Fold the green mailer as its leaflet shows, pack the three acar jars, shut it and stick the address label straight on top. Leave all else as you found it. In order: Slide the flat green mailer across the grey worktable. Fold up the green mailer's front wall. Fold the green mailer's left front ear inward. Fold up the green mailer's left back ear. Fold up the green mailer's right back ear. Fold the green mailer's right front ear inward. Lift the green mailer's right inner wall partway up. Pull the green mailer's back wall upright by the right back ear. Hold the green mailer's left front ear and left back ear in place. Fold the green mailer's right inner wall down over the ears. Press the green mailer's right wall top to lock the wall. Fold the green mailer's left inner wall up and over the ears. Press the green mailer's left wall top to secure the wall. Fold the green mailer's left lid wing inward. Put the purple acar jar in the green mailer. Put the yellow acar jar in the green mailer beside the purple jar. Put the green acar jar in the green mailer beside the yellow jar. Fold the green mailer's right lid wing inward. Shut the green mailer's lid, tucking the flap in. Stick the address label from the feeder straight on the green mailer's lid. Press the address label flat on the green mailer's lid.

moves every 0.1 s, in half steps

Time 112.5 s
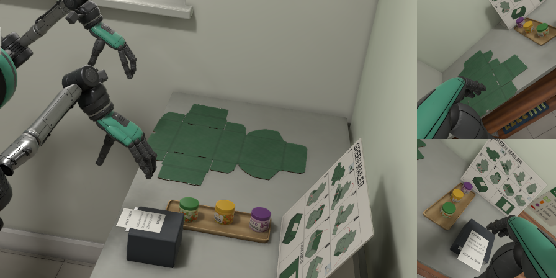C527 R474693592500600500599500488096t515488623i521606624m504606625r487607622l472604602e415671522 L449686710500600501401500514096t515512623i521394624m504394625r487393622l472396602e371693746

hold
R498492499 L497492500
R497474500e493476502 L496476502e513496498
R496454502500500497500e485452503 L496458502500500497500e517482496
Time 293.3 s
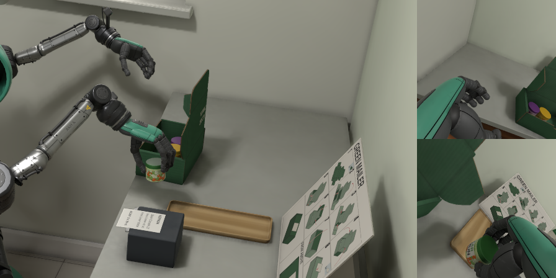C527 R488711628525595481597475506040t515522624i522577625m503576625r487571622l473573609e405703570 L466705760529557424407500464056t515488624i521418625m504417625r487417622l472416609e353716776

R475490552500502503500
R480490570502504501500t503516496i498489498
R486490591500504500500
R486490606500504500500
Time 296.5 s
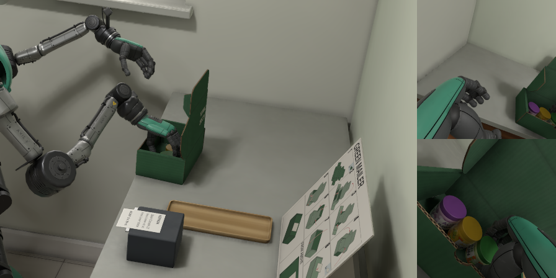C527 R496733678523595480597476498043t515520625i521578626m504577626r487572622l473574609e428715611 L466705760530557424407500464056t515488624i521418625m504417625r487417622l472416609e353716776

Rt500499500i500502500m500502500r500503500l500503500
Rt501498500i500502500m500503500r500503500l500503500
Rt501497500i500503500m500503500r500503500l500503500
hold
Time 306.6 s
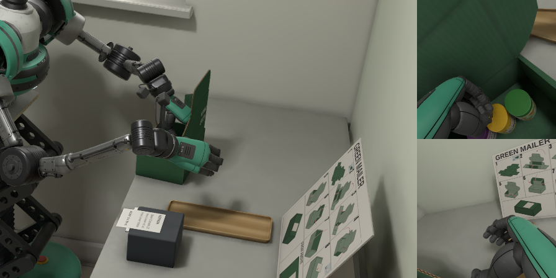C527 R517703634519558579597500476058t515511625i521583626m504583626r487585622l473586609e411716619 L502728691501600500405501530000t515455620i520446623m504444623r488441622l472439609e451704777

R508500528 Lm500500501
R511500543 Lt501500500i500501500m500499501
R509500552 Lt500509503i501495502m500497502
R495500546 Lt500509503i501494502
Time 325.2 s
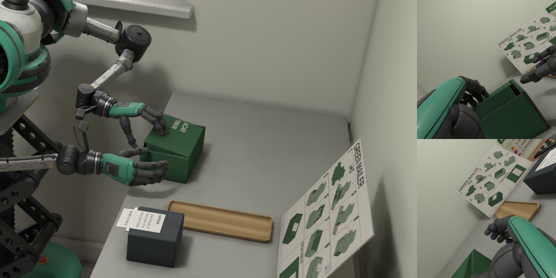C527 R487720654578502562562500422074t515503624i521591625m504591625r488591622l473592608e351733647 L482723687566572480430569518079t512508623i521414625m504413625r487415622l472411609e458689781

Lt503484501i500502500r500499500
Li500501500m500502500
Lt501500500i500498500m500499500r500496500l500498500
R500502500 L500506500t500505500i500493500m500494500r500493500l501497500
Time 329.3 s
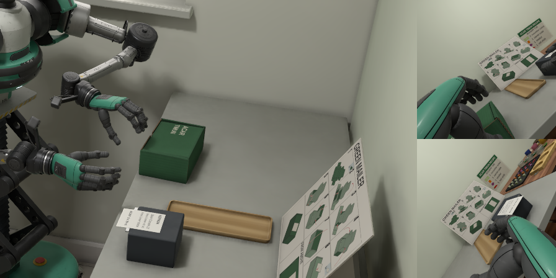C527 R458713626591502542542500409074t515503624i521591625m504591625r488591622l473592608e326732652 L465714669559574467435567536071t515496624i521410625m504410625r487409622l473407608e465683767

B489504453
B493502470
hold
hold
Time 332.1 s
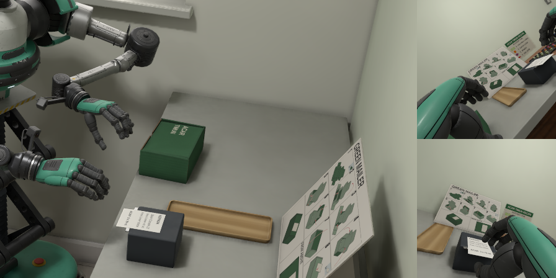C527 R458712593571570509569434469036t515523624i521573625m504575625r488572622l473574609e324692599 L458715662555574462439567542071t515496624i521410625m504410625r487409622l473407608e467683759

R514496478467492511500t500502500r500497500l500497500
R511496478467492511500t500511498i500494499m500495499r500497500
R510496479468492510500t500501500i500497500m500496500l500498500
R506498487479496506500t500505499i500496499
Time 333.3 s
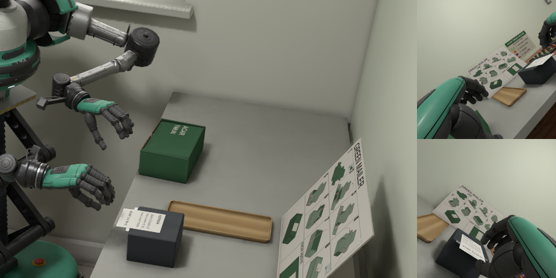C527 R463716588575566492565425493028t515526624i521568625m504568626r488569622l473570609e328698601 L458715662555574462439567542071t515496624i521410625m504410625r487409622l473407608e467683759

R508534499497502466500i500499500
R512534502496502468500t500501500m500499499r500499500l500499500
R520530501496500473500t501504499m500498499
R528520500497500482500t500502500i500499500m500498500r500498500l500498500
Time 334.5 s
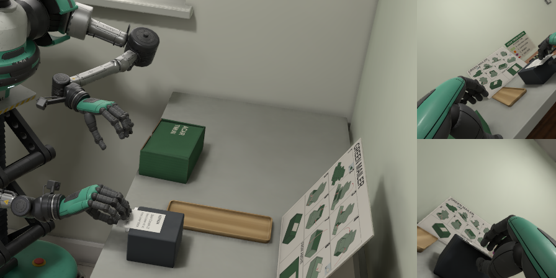C527 R474723587589544490544410495020t515529624i521564625m504564625r488563622l472566609e341719615 L458715662555574462439567542071t515496624i521410625m504410625r487409622l473407608e467683759

Rt500501500i500501500m500501500
Rt501505499i500497500m500499500
Rt500499500i500499500m500498500
Rt500503500i500498500m500499500
Rt500508498i500496499m500498499
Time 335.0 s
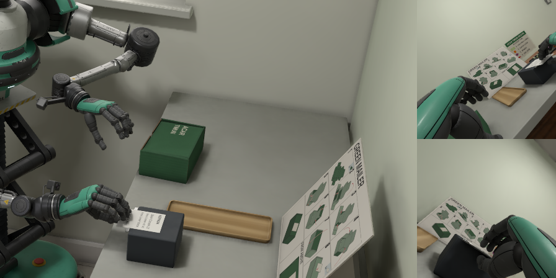C527 R474723587589544490544410495014t515533624i521562625m504562625r488562621l473564609e341719615 L458715662555574462439567542071t515496624i521410625m504410625r487409622l473407608e467683759

Rt499500500i500499500m500499500r500497500l500497500
Rt500502499i500498499m500498500l500496500
Rt500498502i500498501m500497501r500497500l500497500
Rt500501500i500499500m500501500
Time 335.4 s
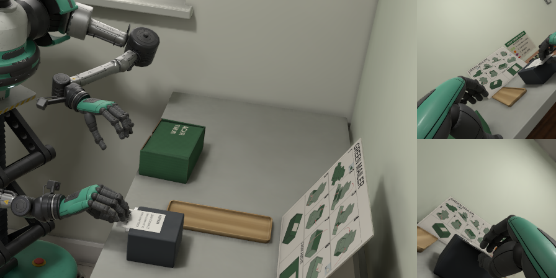C527 R474723587589544490544410495008t515537623i521559625m504560625r488559622l472561609e341719615 L458715662555574462439567542071t515496624i521410625m504410625r487409622l473407608e467683759

Rt500498501i500501501m500499500
Rt500501500i500499500m500498500
Rt501506498i500496499m500497499r500495500l500495500
Rt500503500i500495500m500496500
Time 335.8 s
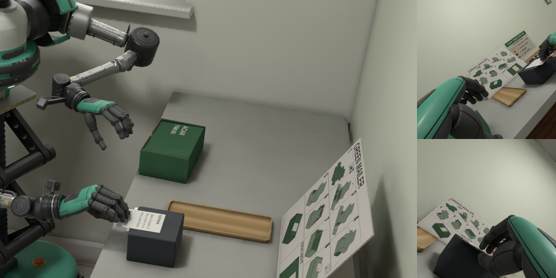C527 R474723587589544490544410495003t516539623i521556625m504558625r488556622l472558609e341719615 L458715662555574462439567542071t515496624i521410625m504410625r487409622l473407608e467683759

Rt500502500i500496500m500496500r500495500l500495500
Rt499496501i500502500m500496500r500496500l500496500
Rm500495500
Rt500502500i500497500m500500499r500499499l500497500
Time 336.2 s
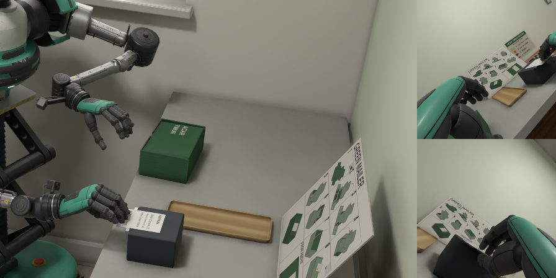C527 R474723587589544490544410496005t515536624i521557625m504554626r488552622l472553609e341719615 L458715662555574462439567542071t515496624i521410625m504410625r487409622l473407608e467683759

Rt501508498i500494499m500499499r500498499
hold
Rt501507497i499495498r500499499
Rt501508497m500498499r500498499
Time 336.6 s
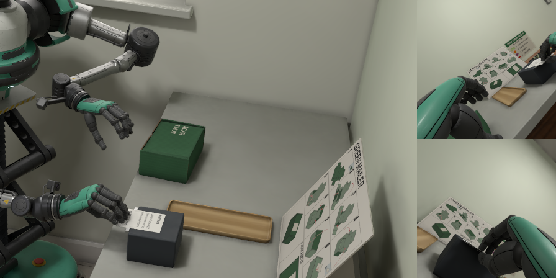C527 R474723587589544490544410496000t515539623i521554625m504555625r487553622l472551609e341719615 L458715662555574462439567542071t515496624i521410625m504410625r487409622l473407608e467683759

Rt501508497i499495498
Rt501509498i500494498m500497499
Rt501510497i500493498
Rm501496498
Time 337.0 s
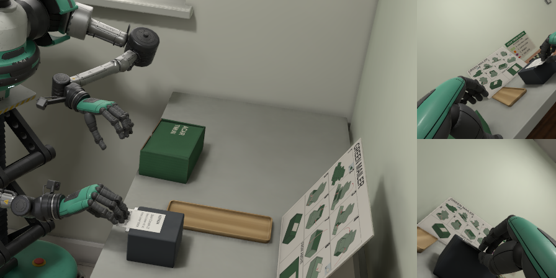C527 R474723587589544490543410496000t515540624i521554625m504555625r487553622l472551609e341719615 L458715662555574462439567542071t515496624i521410625m504410625r487409622l473407608e467683759

Rt501511496i499492497m501495498r501497499
Rl500499500
Le491532511
Le481564523
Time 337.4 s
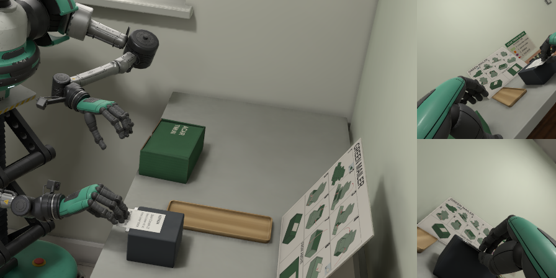C527 R474723587589544490543410496000t515540624i520553625m504554625r488552622l472550609e341719615 L458714662555574462439567542071t515496624i521410625m504410625r487409622l473407608e466685760

Le471578528
L500500500e464576527
Le458576525
Le455574522
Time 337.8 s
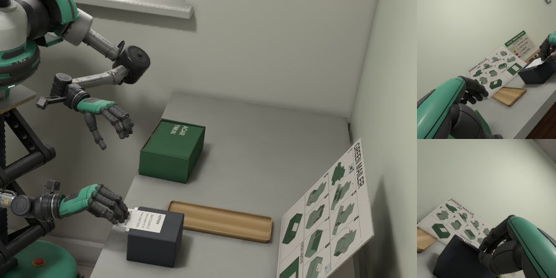C527 R474723587589544490543410496000t515540624i520553625m504554625r488552622l472550609e341719615 L458714662555574462439567542071t515496624i521410625m504410625r487409622l473407608e459701765

L500502500e450572518
Le445568516
Le439566514
L500500500e434564510
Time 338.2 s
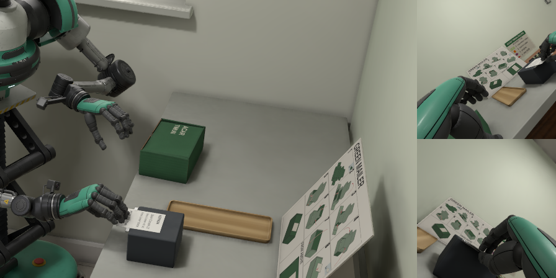C527 R474723587589544490543410496000t515540624i520553625m504554625r488552622l472550609e341719615 L458714662555574462439567542071t515496624i521410625m504410625r487409622l473407608e448715768

Le428562507
Le424558504
L500500500e419554500
L500502500e413550497
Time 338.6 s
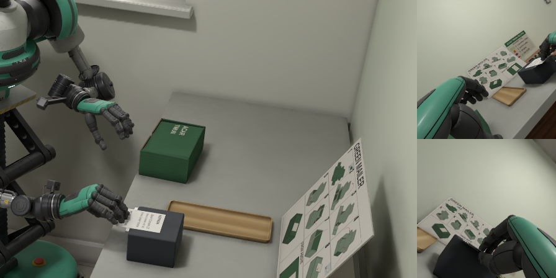C527 R474723587589544490543410496000t515540624i520553625m504554625r488552622l472550609e341719615 L458714662555574462439567542071t515496624i521410625m504410625r487409622l473407608e432727769

L500502500500500500500e407544492
Le404538487
Le417528487
hold
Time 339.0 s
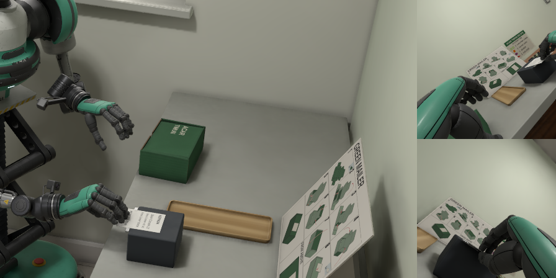C527 R474723587589544490543410496000t515540624i520553625m504554625r488552622l472550609e341719615 L458714662555575462438567542071t515496624i521410625m504410625r487409622l473407608e414735767

L500500500
hold
hold
hold
hold
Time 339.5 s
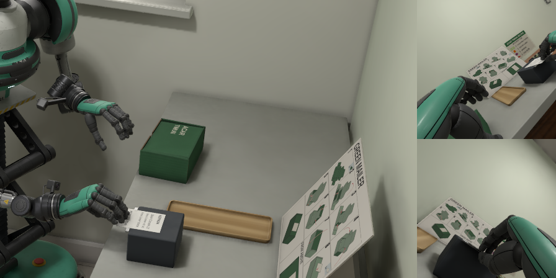C527 R474723587589544490543410496000t515540624i520553625m504554625r488552622l472550609e341719615 L458715662555574462439567542071t515496624i521410625m504410625r487409622l473407608e412735767

Re498494493
Re496488486
Re496482481
Re496478481
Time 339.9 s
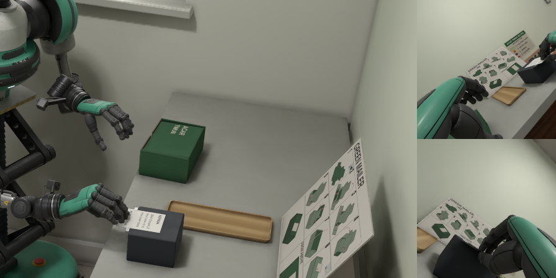C527 R474723587589544490543410496000t515540624i520553625m504554625r488552622l472550609e340717613 L458715662555574462439567542071t515496624i521410625m504410625r487409622l473407608e413735767

Re497476479
Re498476477
Re498474475
Re499472476
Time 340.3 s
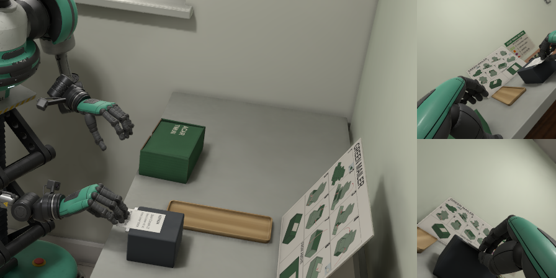C527 R474723587589544490543410496000t515540624i520553625m504554625r488552622l472550609e340712608 L458715662555574462439567542071t515496624i521410625m504410625r487409622l473407608e413735767

hold
hold
R498502499
hold
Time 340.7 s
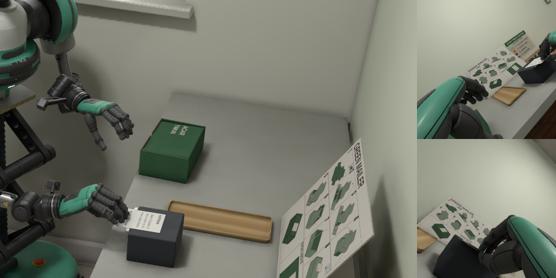C527 R474723587589544490543410496000t515540624i520553625m504554625r488552622l472550609e340710606 L458715662555574462439567542071t515496624i521410625m504410625r487409622l473407608e413735767

hold
R496482499501502498500 L523498519509512502500t500496500i500504500m500503500r500503500l500503501
R493462499501502496500e488492495 L545496540519524506500t500493500m500502500r500507500l500507501
R486448498499500492500e482488493 L555492552522530508500t500497500m500502500r500501500l500502501
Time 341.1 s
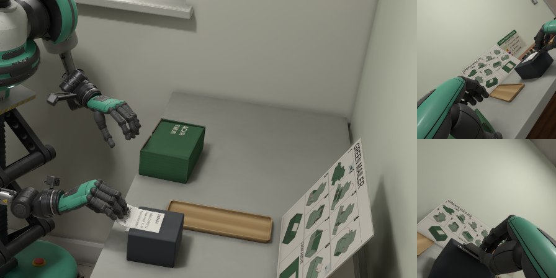C527 R473718586590542489542409495000t515542623i520553625m504553625r488551621l472550609e339709606 L464715667549579463442561554064t515492624i521414625m504412625r487414622l473413609e418733772

R480444502499500486500e480492496 L554492551521528510500t500495500i500506500m500505500r500504500l500503500
R477450502499500483500 L554492548522528508500t500495500r500505500l500505500
R482456509499500483500 L554494548522528508500t500493500i500507500m500507500r500507500l500507500
R498470546499502489500 L555494549521530510500t500496500i500505500m500506500r500505500l500507499
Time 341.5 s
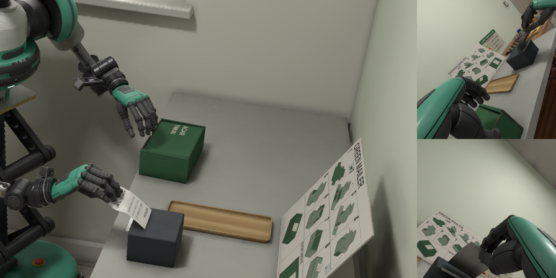C527 R469708588594532489532405496000t515542623i520553625m504553625r488550621l472550609e335708606 L475714677538587468452548573051t515486624i521421625m504419625r487419622l473418610e433723785

R514488588501502493500 L555494549522530511500t500494500i500507500m500507500r500507500l500508499
R522498613500502497500 L555494549522528511500t500491500m500506500l500503500
R522500616500502497500 L554494548521528510500t500490500i500506500m500507500r500507500l500504500
R521500615500502497500t500509497i500493498m500496498 L552496547521528510500t500491500r500506500l500505500
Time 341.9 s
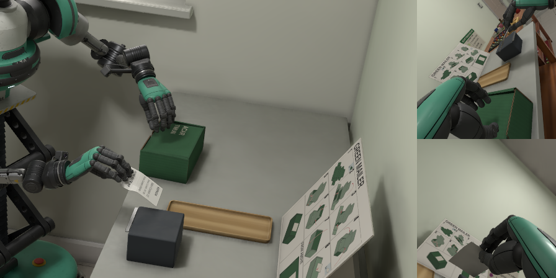C527 R474708611595530488529405496000t515542623i520553625m504553625r488550621l472550609e338723621 L486714687526593476466532588034t515476624i521428625m504427625r487427622l473425609e443709795

R522498613500502497500 L552494547521528510500t500496500i500506500m500507500r500507500l500506500
R522496613500502497500 L552496547521528510500t500497500i500509500r500506500l500504500
R521498615500502497500 L554496548521530510500t500494500i500506500m500507500r500507500l500507500
R521500615500502497500 L554496548522530508500t500491500i500505500m500505500r500506500l500505500
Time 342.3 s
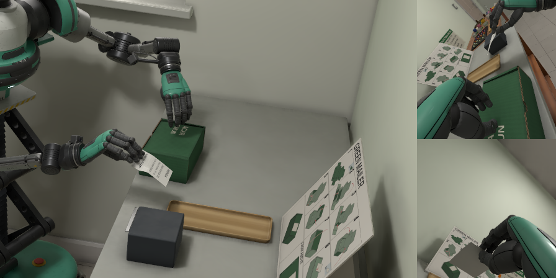C527 R478707634595528485528404495000t515541623i521552625m504553625r488550621l472550609e344735646 L497713698516598487483516597019t515470624i521436625m504435625r487436622l473433609e449700797

R522500607500502497500 L549496544522528508500t500496500i500505500m500505500r500506500l500505500
R514498567e514506554 L529498527513518506500t500496500m500505500r500505500l500505500
R505500525e503500505 Lt500497499i500501500m500501500
Re498498477 Lt501489497i500504499m500502499
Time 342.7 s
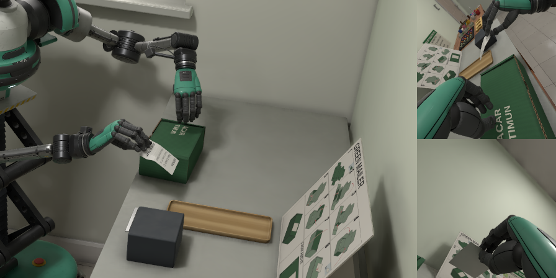C527 R481707646595527485527404495000t515541623i521552625m504553625r488550621l472550609e347737659 L503713703512599493494508599009t516464624i521440625m504439625r487441622l473439609e453697794

Re497498469 Lt499499500i500502500m500502500l500501500
Re497498463 Lt500497499i500503499m500502499
Re498494453 Lt500492497i500505498m500504499
Re499488439 Lt500503501i500499500m500501500
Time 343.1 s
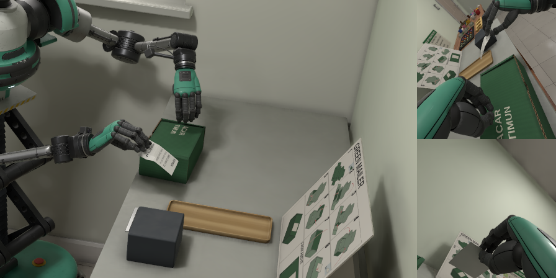C527 R481707646595527485527404495000t515541623i521552625m504553625r488550621l472550609e347736652 L503713703512599493493508599000t516457622i521445624m504443624r487441622l473439609e453697794

R500498500e501482425 Lm500500501
Re506474413
Re509466408 Li500499501
R500500500e514458409
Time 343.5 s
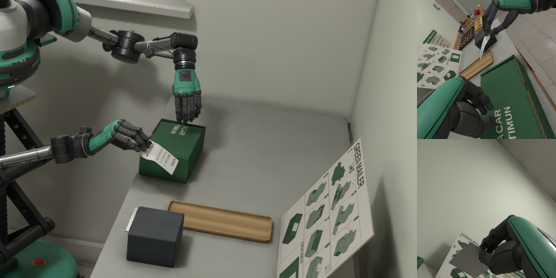C527 R481707645595527485527404495000t515541623i521552625m504553625r488550621l472550609e347731635 L502713703512599493493508599007t515464624i521442625m504442625r487441622l473439609e453697794

Re518454413
R499500502e523450420
Re525446427
Re529442435
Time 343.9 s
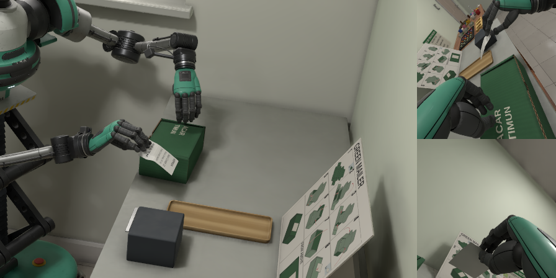C527 R481707646595527485526404495000t515541623i521552625m504553625r488550621l472550609e352721618 L503713703512599493493508599007t515464624i521442626m504442625r487441622l473439609e453697794

R500498503e531444445 L502498501t500499500i500502500m500502500r500503500l500502500
R507500535e540474481 L517500514509508502500t500495500i500506500m500505500r500506500l500505500
R517500580498500499500e550514527 L535498530515518504500m500505500r500506500l500506500
R523500612498502499500e557538559 L532498527512516505500t500495500i500506500m500505500r500505499l500506500
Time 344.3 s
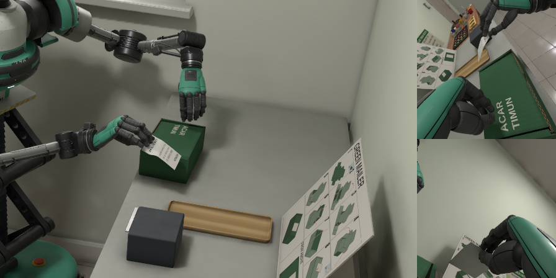C527 R483708656595526484526404495000t515541623i521552625m504553625r488550621l472550609e360716614 L507713706510600499501501600000t515460624i521447626m504447625r487447622l472445609e455695792

R523498619e557538572 Lt500498499i500502499m500501499
R520498616500502497500e554532575 L502498504502502501500t501489496i499508497m500504498r500501500
R518496609500502497500e553526576 Lt502477490i499514494m501507497
R517498598500502497500e547520571 Lt502480492i499510495m501505498
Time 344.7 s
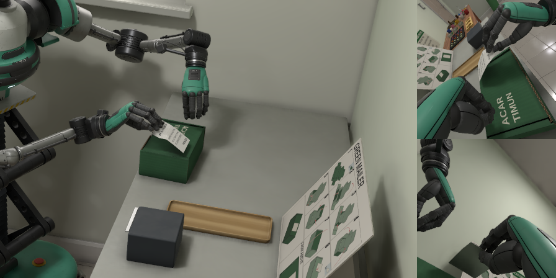C527 R488707679595525482524403495000t515541623i521552625m504553625r488550621l472550609e371723629 L508713707509600500503500600000t514457624i521451625m504451624r487449622l472447609e456694790

R517498582e544508556 Lt502489497i499504498m500501500
R510500550e531500531 Lt501498499i500501499m500500501
R503500521500500500500e515498510
hold
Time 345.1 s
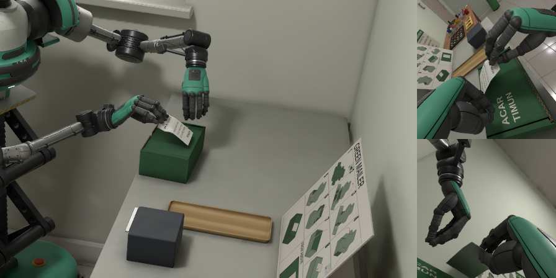C527 R490708688595524482524403495000t515541623i521552625m504553625r488550621l472550609e378724637 L508713707509600500502500600000t514458624i522448626m504450625r487449622l472447609e456694790

hold
Li500502499
L500500500
R498502499
R498512499500504500500
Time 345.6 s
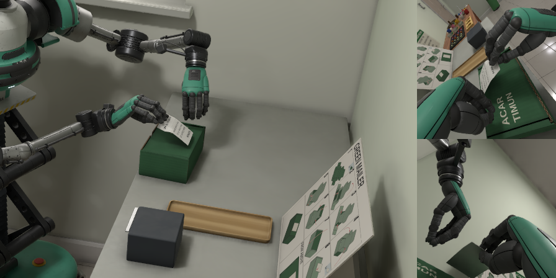C527 R490708688595524482524403495000t515541623i521552625m504553625r488550621l472550609e378724637 L508713707509600500502500600000t515458624i522448625m504450625r487449622l472447609e456694790

R498520499
R497524500500504500500t500509497i500492497 Li499503499
R496526499500504500500 L497500485
R493524499 L491504448
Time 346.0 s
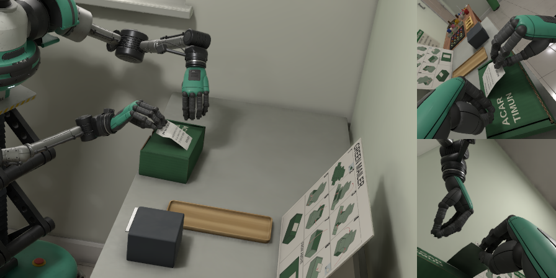C527 R489712687595524479524403494000t515541624i521552625m504553625r488550621l472550609e377725639 L508713706509600500502500600000t515458624i522448625m504450625r487449622l472447609e457695790

R492522501 L486508417
R490522499 L484508411
R492520501 L485506422
R494512500 L489506441
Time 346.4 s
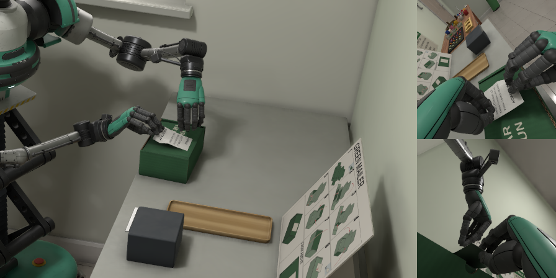C527 R487717687595524478524403494000t515541624i522552625m504553625r488550621l472550609e375726639 L505714690508600500503500600000t515458624i522448625m504450625r487449622l472447609e460697778

L494510458
L495520475
L498526487
L500524497
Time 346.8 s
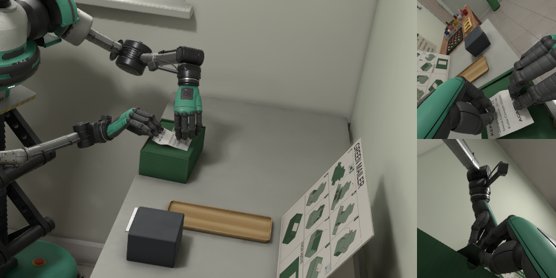C527 R487718687595524478524403494000t515541624i522552625m504553625r488550621l472550609e375726639 L504718684509600500503500600000t515458624i522448625m504450625r487449622l472447609e460698773

Rt500506498i499496498m500498499 L500520500
R499496502t500501500i500499500m500499500 L499518502
R500494500t500499500i500501500m500501500r500501500l500501500 L499516502
R500492500t500499500i500502500m500502500r500502500l500502500
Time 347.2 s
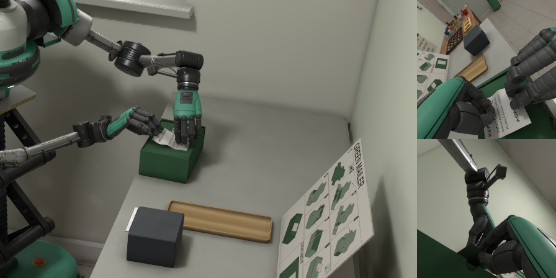C527 R487717687595524478524403494000t515539624i522552626m504553625r488550621l472550609e375726639 L504720683509600499502501600000t514458624i521449625m504450625r487449622l472447609e459699774

R500494500t500501500i500500499m500500499r500501500l500501500 Lt501494498i500503499m500501499
R500494500t500501499i500501500m500501500r500501500l500501500 Lt503481493i499510496m500504497
Rt500496499i500506500m500505500r500506500l500505500 Lt504470486i498516493m500507496
Rt500492500i500509501m500508501r500508500l500512500 Lt505470485i498517492
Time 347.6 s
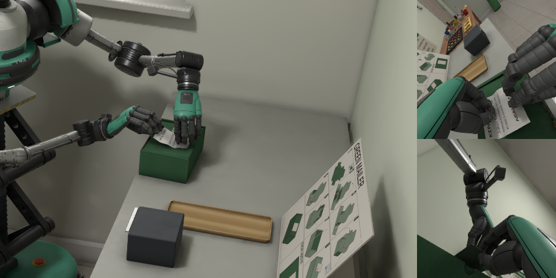C527 R487716687595524478524403494003t515537624i521554625m504555624r488553621l472553609e375726639 L504721683509600499502501600000t514455623i522450625m504451624r487449622l472447609e459699774

R499498502t500491500r500509501 Lm501507496
Rt501493500i500504500r500506501
Rl500503500 Li499517492
R503500500m500501500
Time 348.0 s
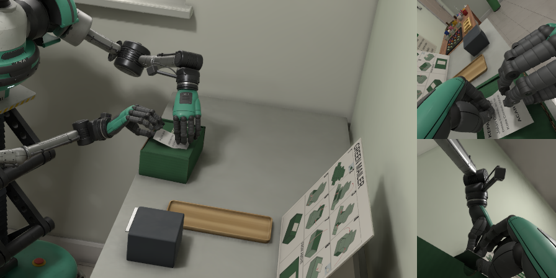C527 R487716687595524478523403494019t515528624i521562625m504562625r488562622l472564609e375726639 L503721683509600499503501600000t513454622i520450625m504450625r487449622l472447609e459699774

R496500502 Lt506473486
R485500506t501500500 Lt506474486i499516492
R474500506e488502492 Lt504481490i499512495m500506497
R467500508t500502500 Lt503489494i501507497m500503498
